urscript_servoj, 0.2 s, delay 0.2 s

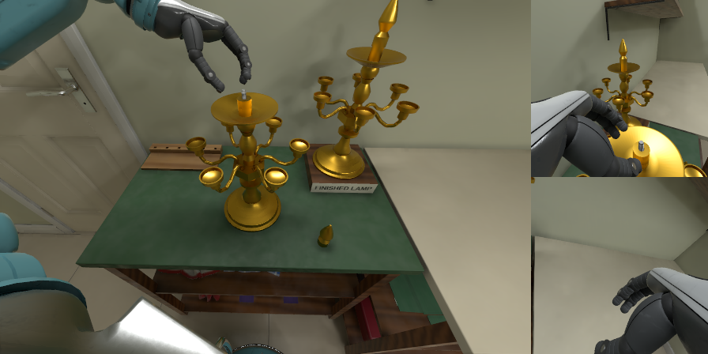R joints 128 76 -85 127 80 -95 75, 455 -332 295, 6 12 -99, 91 -41 0, 52, tips 15 13 124, 24 80 125, 6 80 125. L joints 128 73 -90 103 127 -64 25, 476 244 358, -19 -60 -78, -94 35 -4, 40, tips 16 -19 124, 24 -75 125, 6 -75 125. Torso joints 233. Base. Camera 172 34 488, 63 30 -72, 43 -90 0
servoj([2.2351, 1.3238, -1.4845, 2.2237, 1.3926, -1.6502, 1.3133]) # right
rq_move(116) # right
set_thumb([0.015, 0.013, 0.124]) # right
set_index([0.024, 0.080, 0.125]) # right
set_middle([0.006, 0.080, 0.125]) # right
servoj([2.2358, 1.2815, -1.5778, 1.8032, 2.2176, -1.1239, 0.4276]) # left
rq_move(148) # left
set_thumb([0.016, -0.019, 0.124]) # left
set_index([0.024, -0.075, 0.125]) # left
set_middle([0.006, -0.075, 0.125]) # left
set_torso([0.233])
set_base([0.000, 0.000, 0.0000])

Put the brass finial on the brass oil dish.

set_index([0.024, 0.081, 0.125]) # right
servoj([2.2464, 1.2712, -1.5612, 1.7536, 2.2324, -1.1699, 0.4105]) # left
set_thumb([0.016, -0.020, 0.124]) # left
